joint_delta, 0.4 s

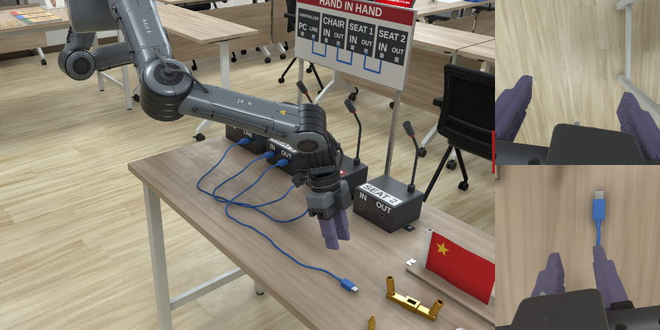R joints -7 57 4 72 -56 -39 117, 374 -677 83, 15 -28 -95, -89 -46 -1, 34. L joints -26 -8 12 127 63 -91 -77, 249 350 106, 18 0 -98, 0 -100 0, 94. Torso joints 541. Camera -133 -1447 740, 32 83 -46, 93 -36 0

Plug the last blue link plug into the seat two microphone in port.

R519493514439514473537500 L500501500500500500500500
